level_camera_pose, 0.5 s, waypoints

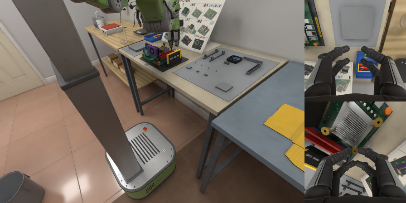R 96 322 862, 0 100 0, 30 0 95, 10, tips 18 -13 146, 18 13 146, -18 5 143, -18 -6 143. L -90 241 1114, 0 100 0, -56 0 83, 28, tips 18 22 146, 18 -22 147, -18 -23 147, -18 22 146. Base. Camera 1193, -9 66 74, 99 13 0
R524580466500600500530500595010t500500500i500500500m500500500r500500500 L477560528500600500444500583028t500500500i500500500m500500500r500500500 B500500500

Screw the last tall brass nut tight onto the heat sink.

R524580469500600500460500592017t500497500i500504500m500503500r500497500 Li500501500
